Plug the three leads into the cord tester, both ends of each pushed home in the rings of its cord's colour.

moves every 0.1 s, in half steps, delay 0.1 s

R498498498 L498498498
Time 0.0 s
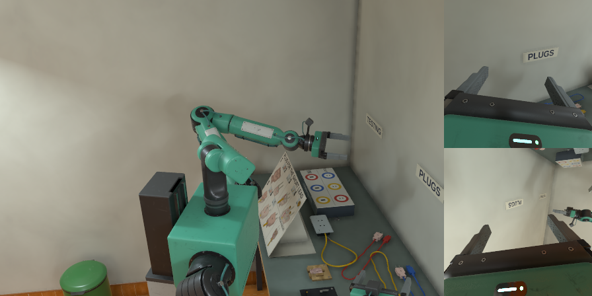C525 R599719490555508583417518553110e508774407 L608687634596507471471523407110e469668681

R498496498 L498496498
R498492498e500494500 L498492498e502492502
R498484500e500486500 L496484501e502486502
R496478501e500478500 L496478501e502478502
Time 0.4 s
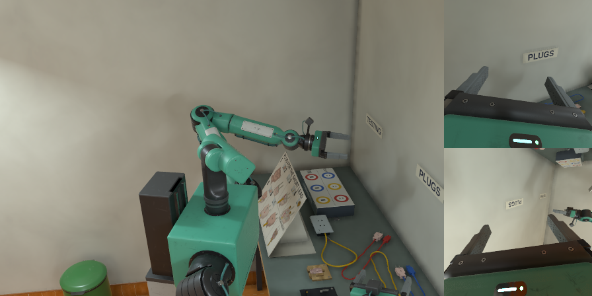C525 R599718490555508583417518553110e509773407 L609686634596507471471523407110e469668680

R496472501e500474500 L498470500e502472502
R498466498e500468500 L498464498e504464501
R498458498e500460502 L498458498e502458500
R498452498e502456500 L496452499e502454500
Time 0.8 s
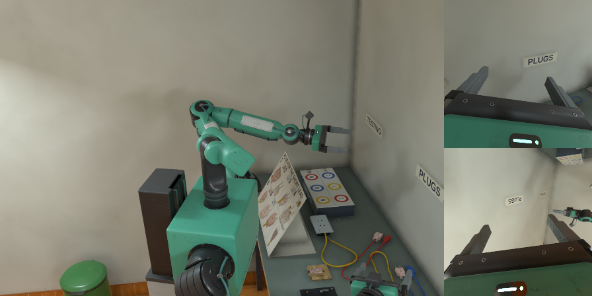C525 R599711490555508583417518553110e509767407 L609680634596507471471523407110e469662680

R498448498e506454499 L496448499e502452498
R498448498e506454499 L498446498e502452498
R498454498e502458500 L498454498e502456500
R498458500e500460500 L498458500e502458502
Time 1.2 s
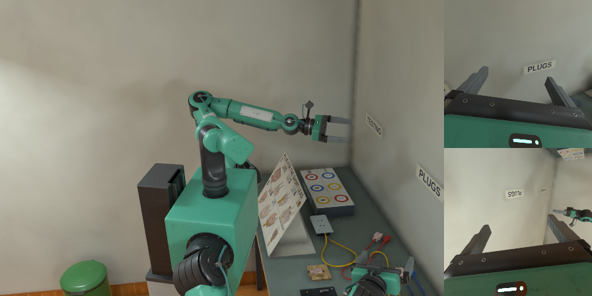C525 R599700490555508583417518553110e509757406 L608669634596507471471523407110e469652680

R498456500e500458500 L498456500e502458502
R496454501e500458500 L498454498e502456502
R496456499e500458500 L496454499e502456500
R498460498e498460500 L496458499e502458502
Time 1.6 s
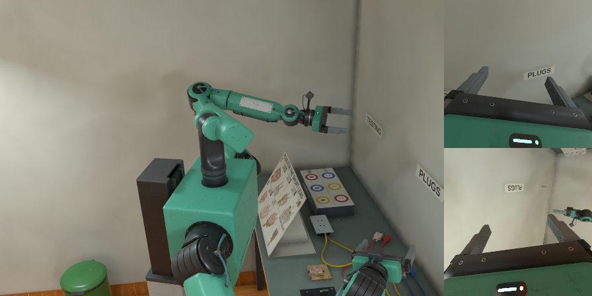C525 R599691490555508583417518553110e510748406 L609660634596507471471523407110e469643680

R498458498e500458500 L498456498e502458502
R498458498e500460502 L498458498e504458501
R498456498e502458502 L498456500e502456500
R498456498e500458500 L496456499e502458500
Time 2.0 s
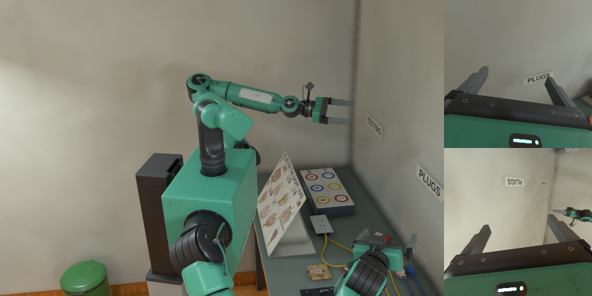C525 R599682490555508583417518553110e509739406 L609651634596507471471523407110e469634680

R496458501e500460500 L496458499e502458502
R496460501e498460502 L496460499e502458502
R498456498e500458502 L498456498e504456501
R498456498e500458500 L498454498e504456501
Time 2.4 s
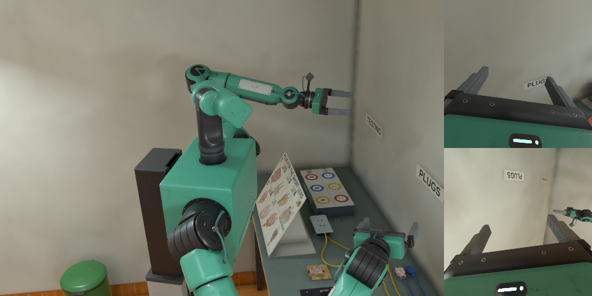C525 R599674490555508583417518553110e509730407 L608642634596507471471523407110e469625680

R498454498e502456500 L498454500e502456500
R498456498e502458500 L496456501e502456500
R498458498e500460500 L496458499e502458502
R496456499e500458500 L498456498e502458502
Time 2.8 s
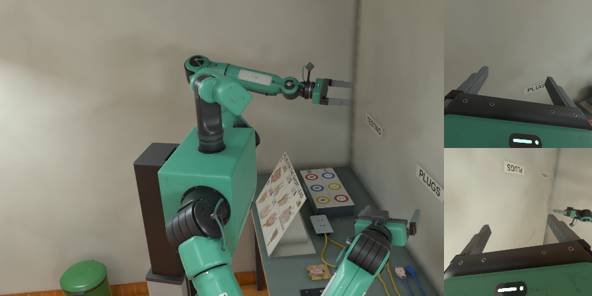C525 R599664490555508583417518553110e509721406 L608633635596507471471523407110e469615680

R496456501e500460500 L498456498e504458501
R498460500e500460502 L496458499e502458502
R498458498e498460502 L496458499e502456502
R496452499e502456500 L498452498e502454500
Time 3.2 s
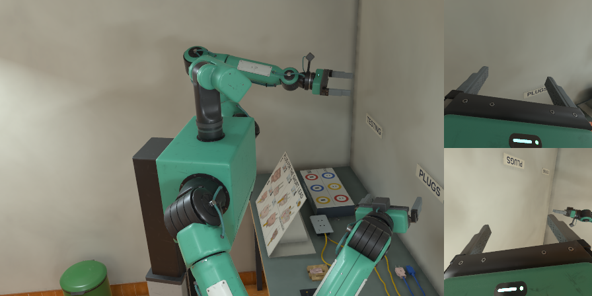C525 R600655490555508583417518553110e509712406 L608624634596507471471523407110e469607680

R496456499e502458500 L498454498e504456499
R498458498e500460500 L496458499e502458500
R498460498e500460500 L496460499e502460502
R498458498e500460500 L496458499e502460502
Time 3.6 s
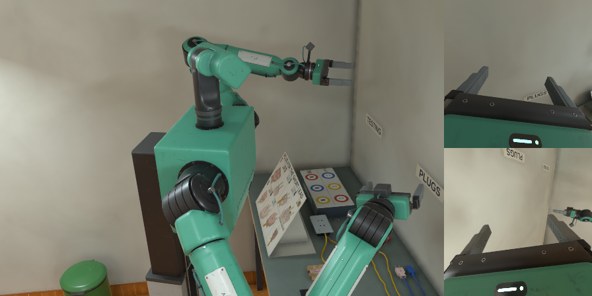C525 R599646490555508583417518553110e509703406 L608615634596507471471523407110e469597680

R496458499e500460502 L498458500e504458501
R496458499e500460502 L498458500e504458501
R498458500e500460500 L496456499e502458502
R498456500e502458500 L496454499e502456500
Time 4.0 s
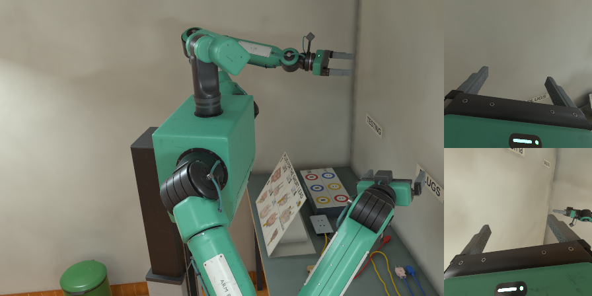C525 R599637490555508583417518553110e509694406 L609606635596507471471523407110e469589680

R496456499e500458500 L496456499e504456499
R496460499e498460500 L498460498e504458501
R498464498e497462503 L498464498e505462503
R498470498e495466503 L496470499e505466505
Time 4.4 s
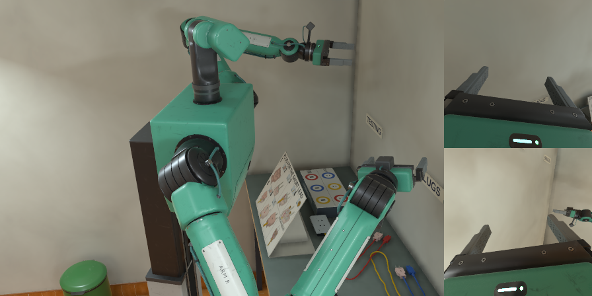C525 R599629490555508583417518553110e509685406 L609597634596507471471523407110e469580680

R498476498e497474503 L496476499e505474503
R496482499e500484500 L496482499e504482501
hold
hold
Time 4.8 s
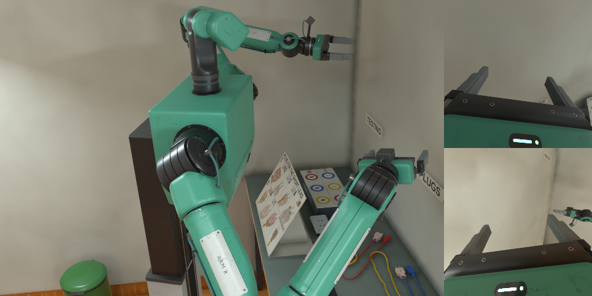C525 R599625490555508583417518553110e508679407 L608593634596507471471523407110e469574681

hold
B500500502
B501502507
B502504515
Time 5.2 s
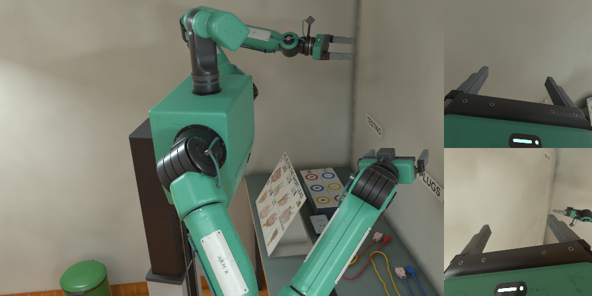C525 R600625491554508584417518552110e509679407 L608593635596507472471523407110e469574680

B502505522
B503507529
B504509536
B505510543
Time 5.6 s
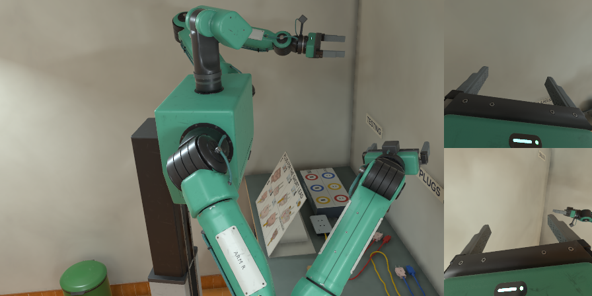C525 R605624502548508587413518546110e518679411 L603593647598507479478523405110e462574682

B505511549
B506513556
B506515561
B506516566
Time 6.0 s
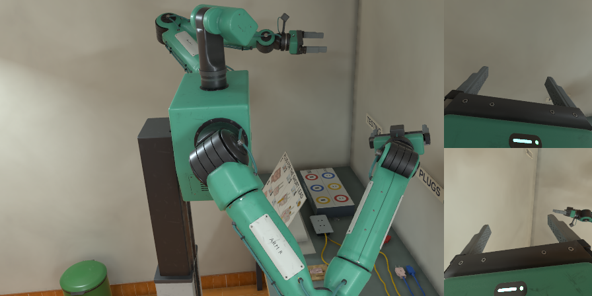C525 R613624528534508594407518532110e540679423 L588593670600507494493523403110e445574683

B507517570
B507518574
B508519578
B508520580
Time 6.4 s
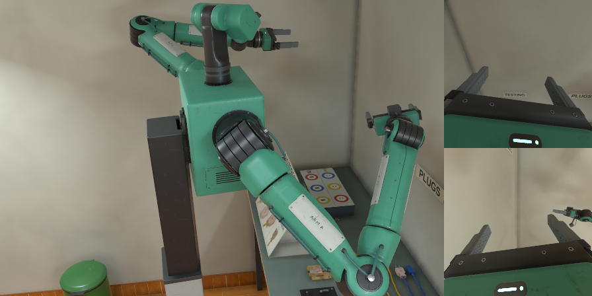C525 R617624565513508599402518511110e568679447 L563593699599507516514523404110e420574681

B508520582
B507520583
B508520585
B508521585
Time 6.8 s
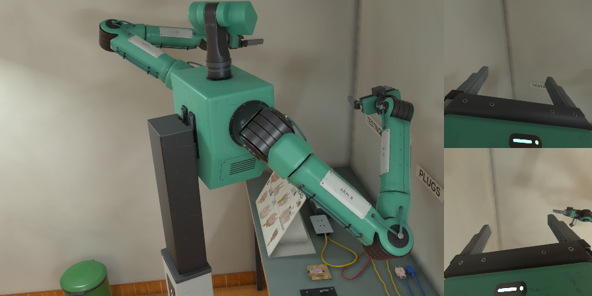C525 R612625608488508599403518487110e593679480 L526593724592507539537523410110e393574672

B508521584
B508520582
B508519581
B508519579
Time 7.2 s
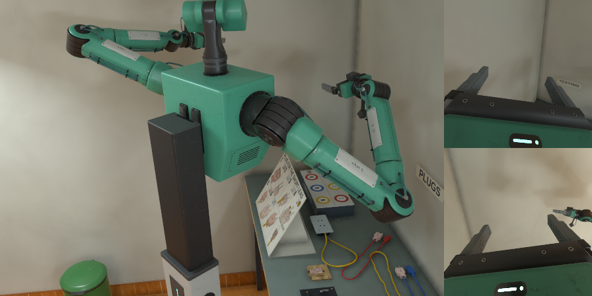C525 R596624649464508593409518463110e609679521 L484593740579507561558523422110e368574656

B507518575
B507517571
B507517568
B506515563
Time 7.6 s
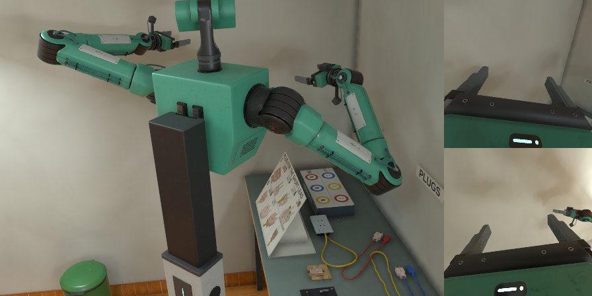C525 R573624680444508583419518444110e615679559 L444593744563507577574523437110e349574636

B505514557
B505512551
B505511545
B504509539
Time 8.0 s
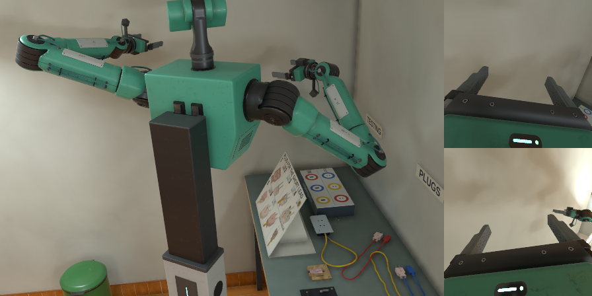C525 R552624700431508572430518431110e614679590 L414593742550507587584522450110e339574618

B503508532
B503506524
B502504517
B501502510
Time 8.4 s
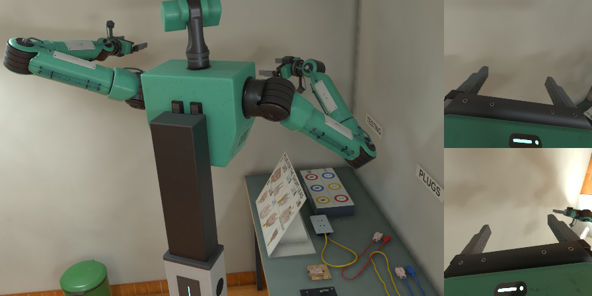C525 R540624709425508566436518425110e610679606 L398593739542507591588523458110e334574608

hold
hold
hold
hold
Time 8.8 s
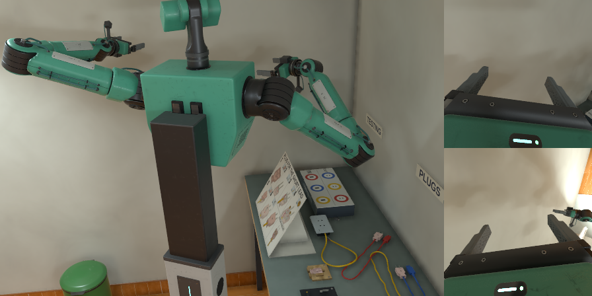C525 R539624710424508565437518424110e610679609 L397593738541507591588523459110e333574606

hold
hold
hold
R501500494497498505500
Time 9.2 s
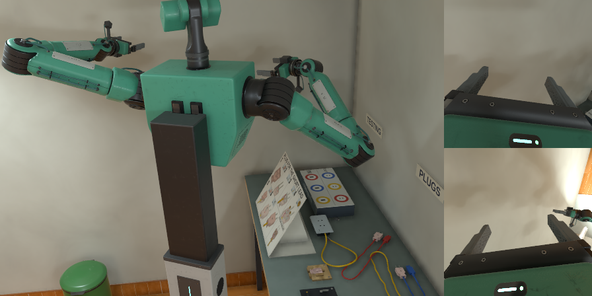C525 R539624710424508565437518424110e610679609 L397593738541507591588523459110e333574606

R500502492492498510500
R500506490489496515500
R499508486484494518500
R500508484479492525500e498508484
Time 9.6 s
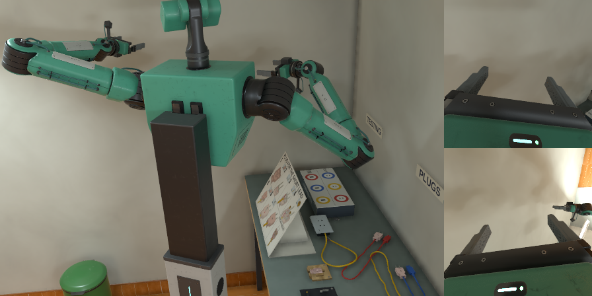C525 R538626709422505563438508422110e609680608 L397593738541507591588523459110e333574606

R502510481474492530500e499510478
R503512479471490535500e494514475
R505510476468488540500e492516473
R507510478463488545500e491518471
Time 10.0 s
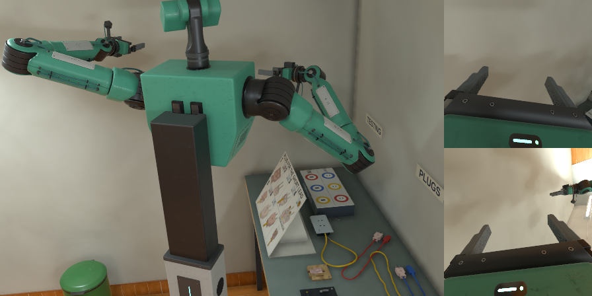C525 R539628705418498557445478419110e608683604 L397593738541507591588523459110e333574606

R509510477458486549500e489520468
R515510476455484553500e488520464
R521508475452484558500e489520459
R529508475449482563500e488520456
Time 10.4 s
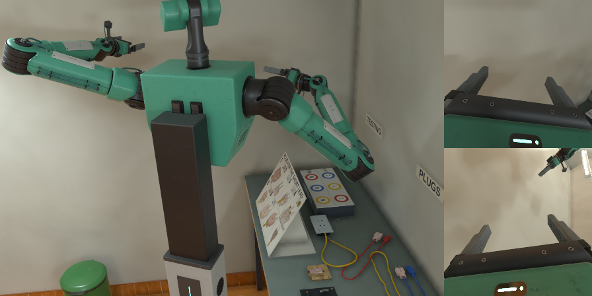C525 R541631701416483551470436429110e606687596 L397593738541507591588523459110e333574606

R536508477448482567500e485520454
R545510480446480570500e485518450
R554512484443478574500e484516448
R564516485442476579500e481514445
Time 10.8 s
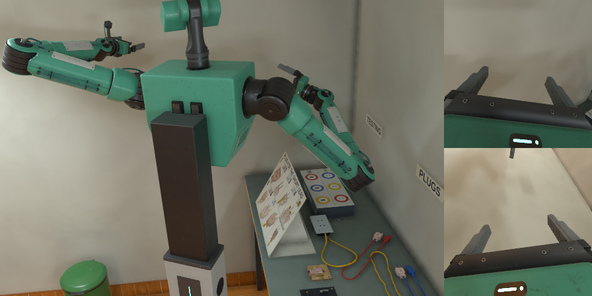C525 R550633697423461551520410461110e604691586 L397593738541507591588523459110e333574606

R573524488443476583500e481514443
R579530488445476584500e482512440
R588538488446476588500e482508438
R596548488447476592500e480504439
